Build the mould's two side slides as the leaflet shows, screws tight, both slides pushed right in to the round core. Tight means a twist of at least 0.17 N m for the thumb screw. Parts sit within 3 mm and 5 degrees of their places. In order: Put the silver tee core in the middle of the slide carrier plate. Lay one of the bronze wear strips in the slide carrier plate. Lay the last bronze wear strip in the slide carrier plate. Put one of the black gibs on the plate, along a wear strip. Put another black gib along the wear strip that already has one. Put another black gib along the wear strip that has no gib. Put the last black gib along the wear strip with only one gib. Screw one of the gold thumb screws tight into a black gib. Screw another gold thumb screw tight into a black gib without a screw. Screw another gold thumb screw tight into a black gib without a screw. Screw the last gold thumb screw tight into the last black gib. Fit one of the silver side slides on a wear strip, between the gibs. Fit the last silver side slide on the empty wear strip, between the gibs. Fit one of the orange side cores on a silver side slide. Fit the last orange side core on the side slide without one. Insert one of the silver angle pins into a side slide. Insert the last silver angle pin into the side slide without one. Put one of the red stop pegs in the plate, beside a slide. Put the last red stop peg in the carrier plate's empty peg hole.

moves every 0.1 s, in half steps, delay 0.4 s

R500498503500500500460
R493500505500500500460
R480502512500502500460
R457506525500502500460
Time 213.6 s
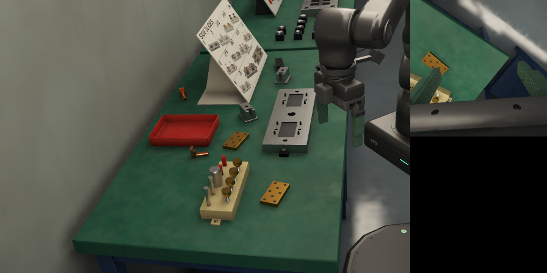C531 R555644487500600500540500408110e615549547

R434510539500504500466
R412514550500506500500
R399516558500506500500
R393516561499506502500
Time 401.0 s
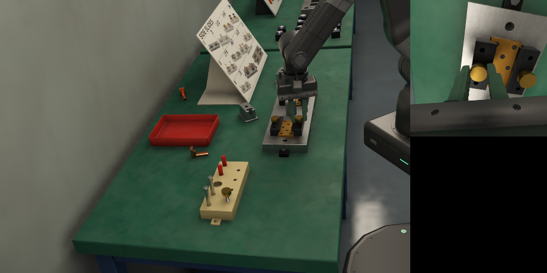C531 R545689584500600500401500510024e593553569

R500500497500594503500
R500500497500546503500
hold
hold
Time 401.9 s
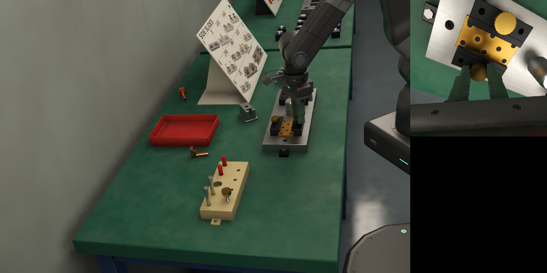C531 R545689584500600500474500596024e593553569

hold
R503500500500492500500
R503500500500452500500
R502498501500408500500
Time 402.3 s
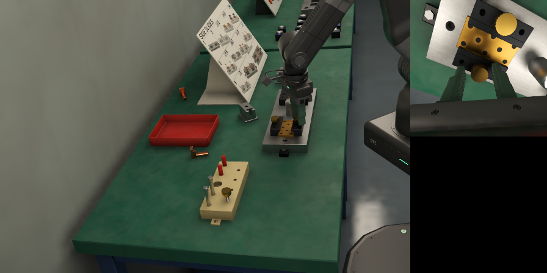C531 R545690584500600500474500597034e592553569

R500498500500388500500
R500500500500384500500
R501500498500384500500
R503498500500384500500
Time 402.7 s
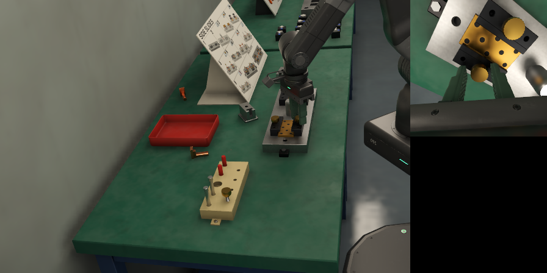C531 R545690584500600500451500587034e592553569

R503498500500384500500
R500500500500384500500
R500500500500384500500
R500500500500384500500
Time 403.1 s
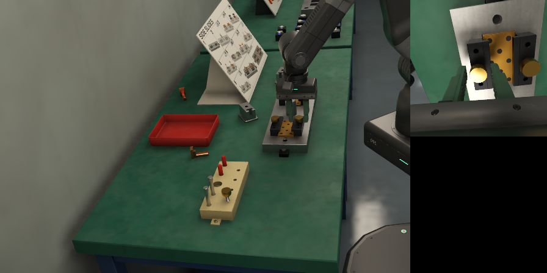C531 R545690584500600500402500518034e592553569

R501498498500384500500
R501498498500384500500
R503500500500384500500
R502500501501384498500
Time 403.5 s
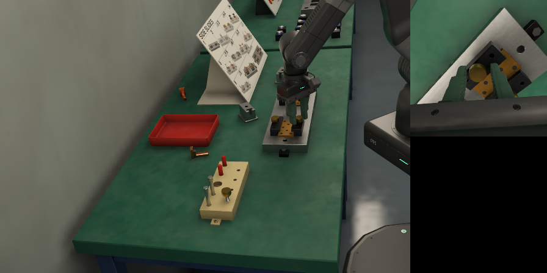C531 R545690584500600500423500436034e593553569

R500500500501382498500
R501498498500382500500
R503498500500384500500
R503500500500384500500
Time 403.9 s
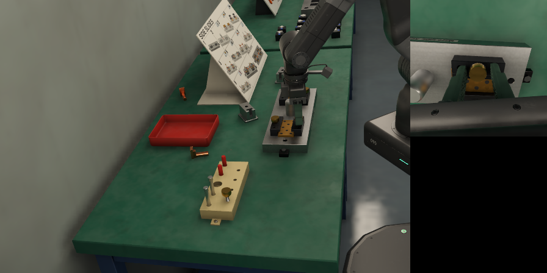C531 R545690584500600500500500400034e593553569

R501500498500384500500
R500500500500392500467
R500498500500434500500
R503498500500476500500
